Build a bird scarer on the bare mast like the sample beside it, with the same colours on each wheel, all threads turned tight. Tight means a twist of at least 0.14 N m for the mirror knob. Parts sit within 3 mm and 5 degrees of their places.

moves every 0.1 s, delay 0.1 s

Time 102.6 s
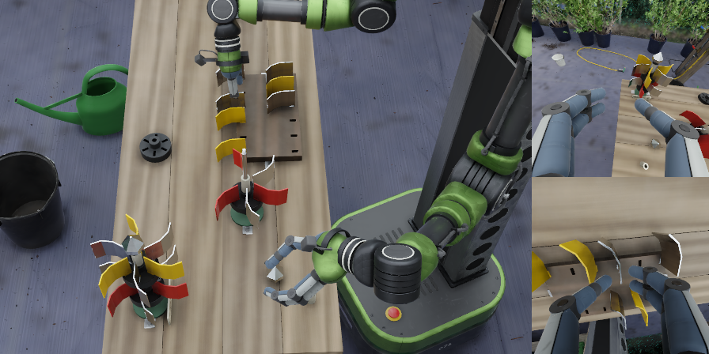C555 R479859569507599511495489599023t500480645i512520646m488520647e561795576 L503792400417556494493500600040t500529645i512472647m488472647e600791450

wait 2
R501503501t500505500i500495500m500494500
R501507501501501501500
R500513501t500505500m500494500
R501517500t500505500i500495500m500494500
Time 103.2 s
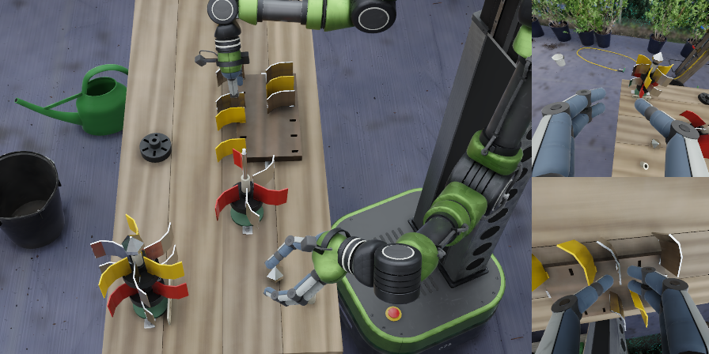C555 R479859569507599511495489599019t500482645i512518647m488518647e561795576 L503792400417556494493500600040t500529645i512472647m488472647e600791450

R501518500t500505500i500495500m500494500
R501514500t500505500i500495500m500494500
R501509500t500505500i500495500m500494500
Rt500505500i500495500m500494500
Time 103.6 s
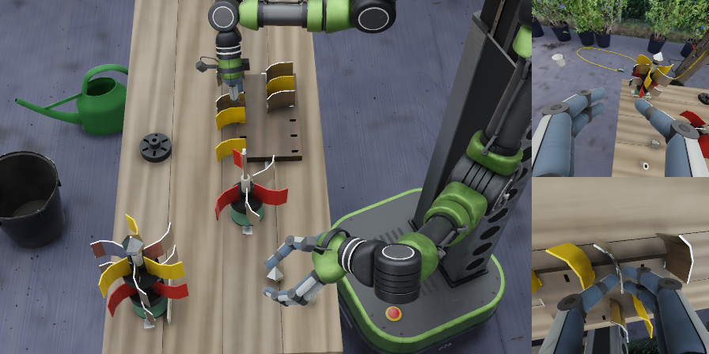C555 R479865569506599512496488599007t500488645i512512647m488511647e560795576 L503792400417556494493500600040t500529645i512472647m488472647e600791450

Rt500505500i500495500
Rt500501500i500499500m500497499
Rt500510494i500493496m500489494
Rt500520488i500485492m500482490
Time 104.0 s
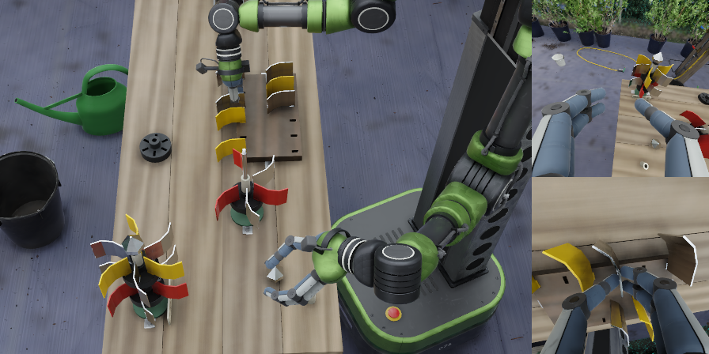C555 R479866569506599512496488599000t500491646i512508647m488507648e560795576 L503792400417556494493500600040t500529645i512472647m488472647e600791450

R500498501t500527483i500480489m500477487
R500493501t500525484
R500485500
R500475500500501500500
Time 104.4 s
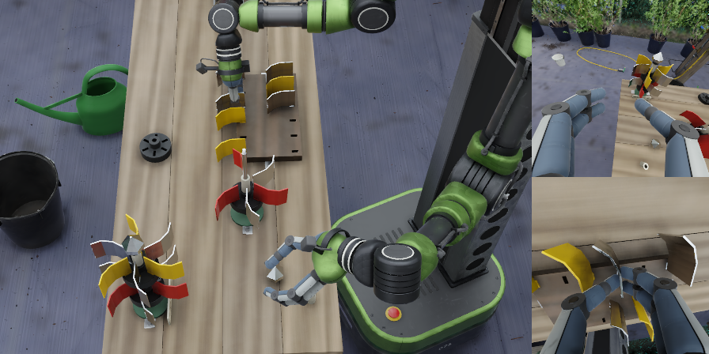C555 R479866569506599512496488599000t500493644i512507646m488506647e560795576 L503792400417556494493500600040t500529645i512472647m488472647e600791450

R499465497t500524486
R496457494500503500500
R492454487500504500500
R487453480501507500500
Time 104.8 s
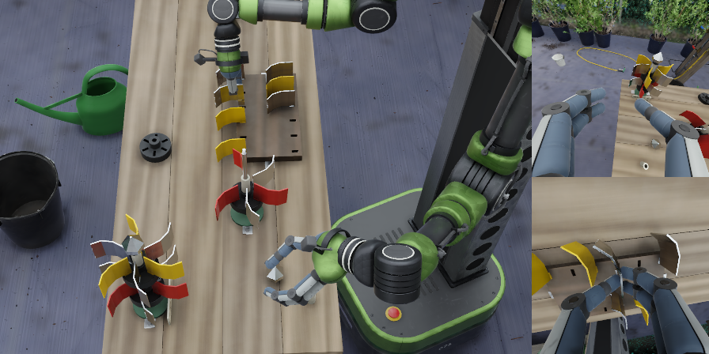C555 R478856568506599512497488599000t500493644i512507646m488506647e561795575 L503792400417556494493500600040t500529645i512472647m488472647e600791450

R483458470501508500500
R480464461500509500500
R479474453500510500500
R479482446499511500500
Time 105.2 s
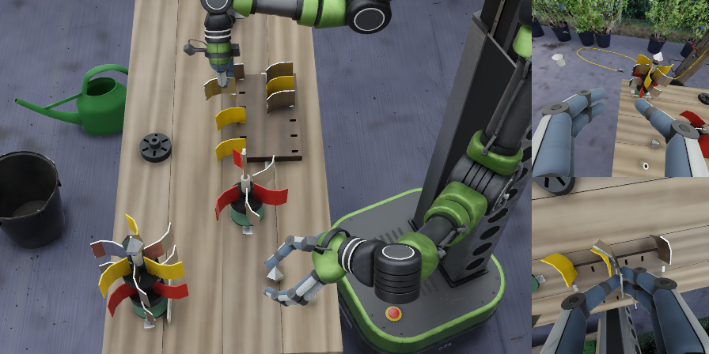C555 R473842560507599513505487599000t500493644i512507646m488506647e556795574 L503792400417556494493500600040t500529645i512472647m488472647e600791450

R482491442499512501500
R486496440499511501500
R492501441499511501500
R497505442499510501500
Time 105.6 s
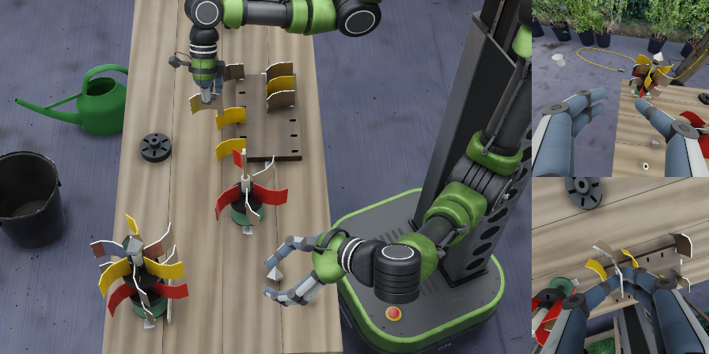C555 R467838542508599511518487598000t500493644i512507646m488506647e549793570 L503792400417556494493500600040t500529645i512472647m488472647e600791450

R502507442499510501500
R507509442500510501500
R513510442500509501500
R520511443500509501500
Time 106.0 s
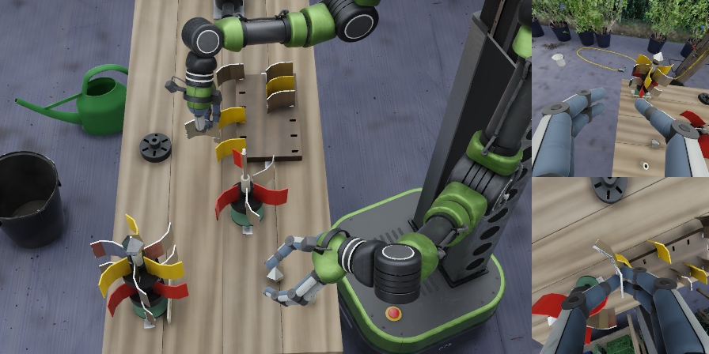C555 R466840523509599510529487595000t500493644i512507646m488506647e546792565 L503792400417556494493500600040t500529645i512472647m488472647e600791450

R525511447499508501500t500523486m500477487
R528510453499508500500
R526508463499506500500
R521505474
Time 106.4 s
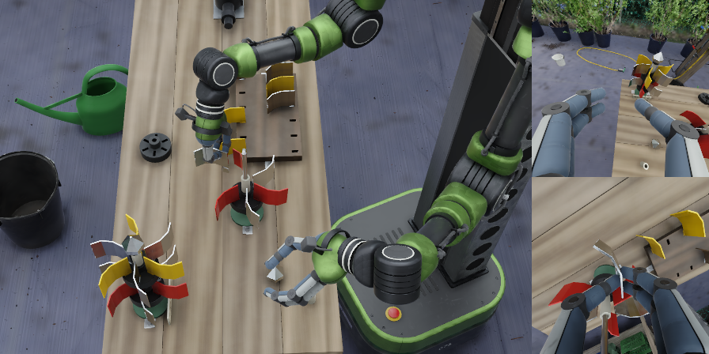C555 R473844505510599510538487592000t500493644i512507646m488506647e548792560 L503792400417556494493500600040t500529645i512472647m488472647e600791450

R513503485500502500500
R507501493
R503500498499501500500
hold
